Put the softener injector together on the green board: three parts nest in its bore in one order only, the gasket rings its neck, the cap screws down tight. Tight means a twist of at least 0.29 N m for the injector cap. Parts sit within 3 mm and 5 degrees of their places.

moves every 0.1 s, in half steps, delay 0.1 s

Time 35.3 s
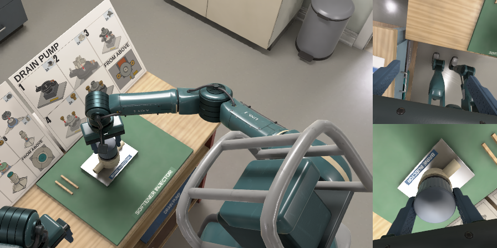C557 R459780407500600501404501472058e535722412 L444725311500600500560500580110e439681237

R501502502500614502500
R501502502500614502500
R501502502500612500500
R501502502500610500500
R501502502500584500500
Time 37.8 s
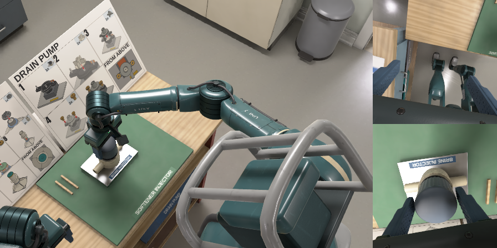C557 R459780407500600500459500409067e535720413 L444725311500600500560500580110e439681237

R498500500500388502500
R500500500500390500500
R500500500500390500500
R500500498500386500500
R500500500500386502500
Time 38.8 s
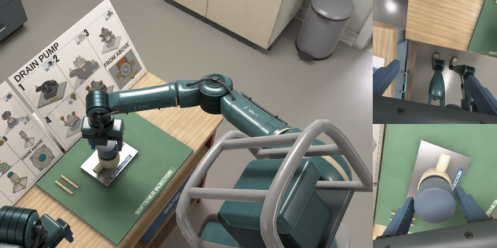C557 R459780407500600500600500501067e534715414 L444725311500600500560500580110e439681237

R500500500500536500500
R500500500500574500500
R500502500500600500500
R500502500500612500494
R500502500500614500500e501514496
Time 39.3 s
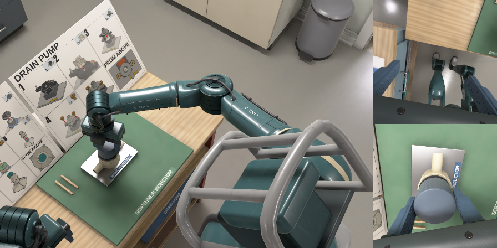C557 R459780407500600500593501462058e535716414 L444725311500600500560500580110e439681237

R500502500498612500500
R500502500498612500500
R500502502498612500500
R500502502498614500500
R500502502498614500500
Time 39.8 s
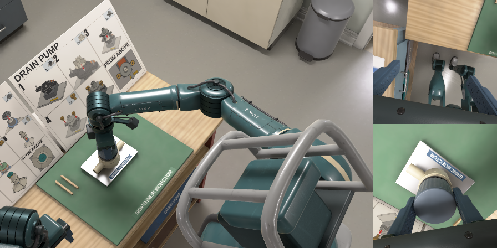C557 R459780407499600501514501401058e535719413 L444725311500600500560500580110e439681237

R500502502498612500500
R500502502498612500500
R500502502498614500500
R500502502498614500500
R500502502498612500500
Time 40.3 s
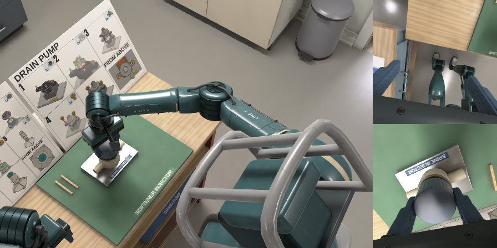C557 R459781407500600501421501439058e535721412 L444725311500600500560500580110e439681237

R499502504498612501500
R499502504500612502500
R501502504500612500500e501518494
R501502504500614500500
R501502504500612500500
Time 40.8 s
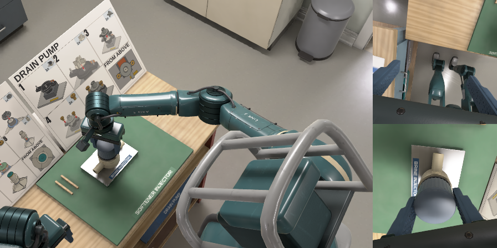C557 R459781407500600500407500537058e535724411 L444725311500600500560500580110e439681237

R501502504500608500500
R501502502500590500500
R501502502500562500500
R501502502500534500500
hold
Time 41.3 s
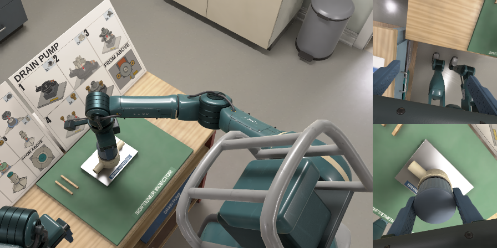C557 R459781407500600500468500595058e535727409 L444725311500600500560500580110e439681237

hold
hold
R501500502500482500514
R501500502500460500509
R501500502500428500500
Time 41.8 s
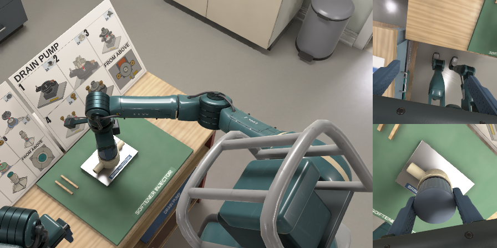C557 R459781407500600500468500595058e535727409 L444725311500600500560500580110e439681237

R500500500500400500500
R500500500500388500500
R500500500500386502500
R500500500500388500500
R500500500500388500500
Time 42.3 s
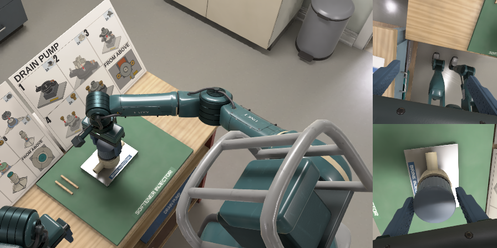C557 R459781407500600500407500538067e535725411 L444725311500600500560500580110e439681237

R498500500500388500500
R500500500500386500500
R500498500500388502500
R500500500500388502500
R500500500500388500500
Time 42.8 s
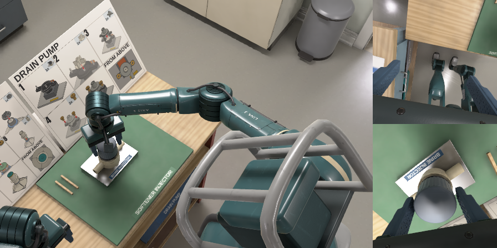C557 R459781407500600500421500438067e535721412 L444725311500600500560500580110e439681237

R500500500500388500500
R498500500500388500500
R500500500500390502500
R500500498500390502500
R500500500502386500500
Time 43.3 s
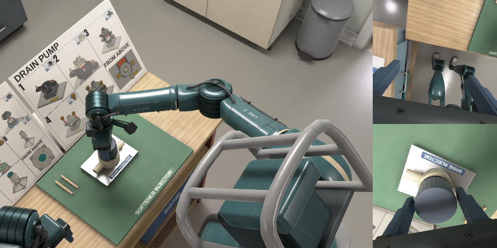C557 R459781407500600500513500401067e534719413 L444725311500600500560500580110e439681237

R500500500502386500500
R498500500500386500500
R500500500500388500500
R500500500500392500500
R500498500500416500500
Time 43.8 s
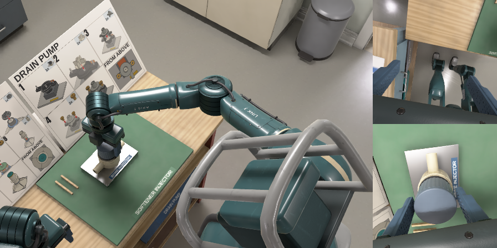C557 R459781407500600501592500462067e534716413 L444725311500600500560500580110e439681237

R500500500500448500486
R500500500500490500500
R500500500500530500500
R500500500500570500500
R500500500498598500500
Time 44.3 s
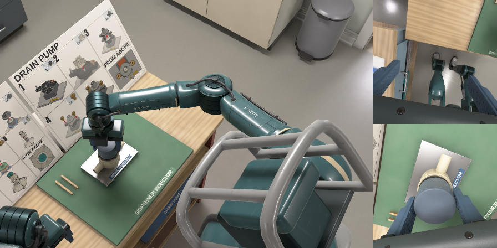C557 R459781407500600501600500492058e534716414 L444725311500600500560500580110e439681237

R500500500498610500494
R500500500500612500500
R500500500500614500500
R500500500498614500500
R500500502498612500500e501518494
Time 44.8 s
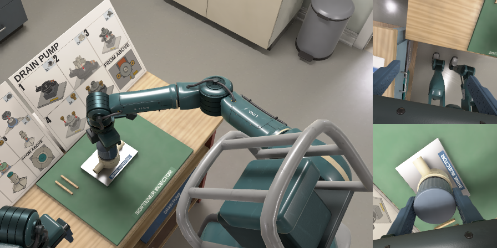C557 R459781407500600501549501413058e535717413 L444725311500600500560500580110e439681237

R500500502498612500500
R500500502498614500500
R500500502498614500500
R500500502498614500500
R500500502498612500500
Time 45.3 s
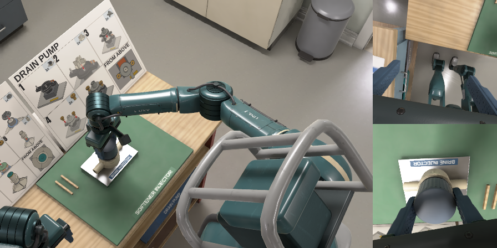C557 R459781407500600501449501414058e535721412 L444725311500600500560500580110e439681237

R500500502498612500500
R500500502500614500500
R499500504500612500500
R499500504500612500500
R501500504500612500500
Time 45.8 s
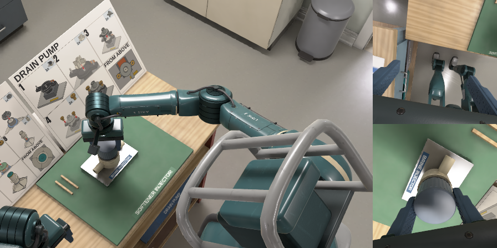C557 R459781407500600500400500500058e535724411 L444725311500600500560500580110e439681237

R501500504500614500500
R501500502500614500500
R501500502500608500500
R501500502500584500500
R501500502500558500500
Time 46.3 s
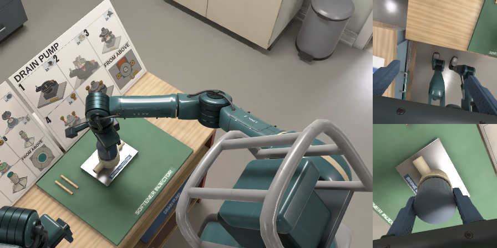C557 R459781407500600500449500586058e535727409 L444725311500600500560500580110e439681237

R501500502500530500500
hold
hold
R501500502500482500515
R501500502500458500509
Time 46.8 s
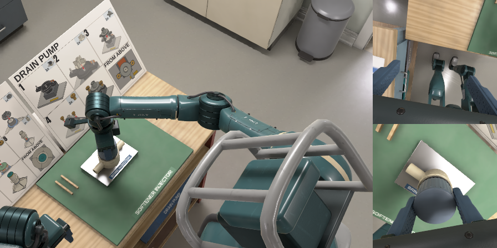C557 R459781407500600500474500596058e535728409 L444725311500600500560500580110e439681237

R501500502500428500500
R501500502500400500500
R501500502500388500500
R500500500500386502500
R500500498500386500500
